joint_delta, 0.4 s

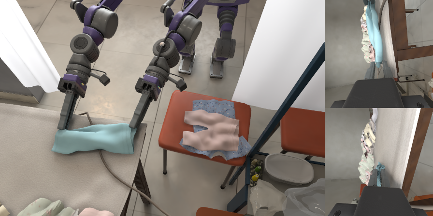R joints 14 65 75 91 14 -1, 901 -343 746, 97 1 -24, -24 0 -97, 8. L joints -23 67 77 -105 12 12, 864 -152 745, 96 -19 -18, -18 3 -98, 19. Torso joints 42. Camera 1170 3 1391, -50 -12 -86, -19 98 -3

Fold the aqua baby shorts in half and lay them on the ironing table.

R500503493502499498512 L500500496500500500501
